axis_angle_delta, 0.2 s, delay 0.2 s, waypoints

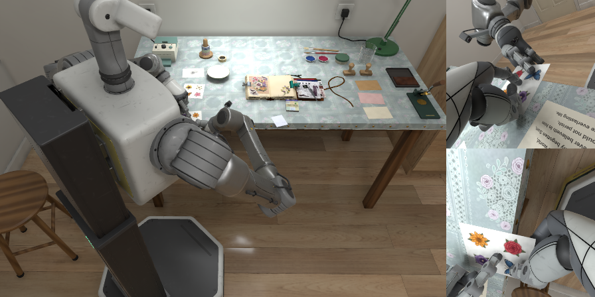R 364 195 750, -34 94 -9, 3 -9 -100, 0, tips 17 43 134, 18 55 135, 7 47 75, -11 44 67. L 397 284 746, 3 -16 -99, -18 97 -17, 0, tips 27 -85 101, 32 -120 131, 6 -44 70, -10 -41 64. Camera -190 -584 1666, 46 48 -75, 71 -70 0

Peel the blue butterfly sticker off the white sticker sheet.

right position: -0.4 -0.4 0.0; rotation: -0.06 -0.97 -0.25 0.3; thumb: 0.0 0.4 -0.2; index: 0.1 -0.6 -0.2; middle: 0.0 0.0 -0.3; ring: 0.0 0.1 -0.3
left position: -0.1 0.1 -0.4; rotation: 1.00 0.05 0.04 1.2; thumb: 0.0 0.0 0.1; index: -0.1 0.6 0.2; middle: 0.1 0.0 -0.1; ring: 0.0 0.0 0.0
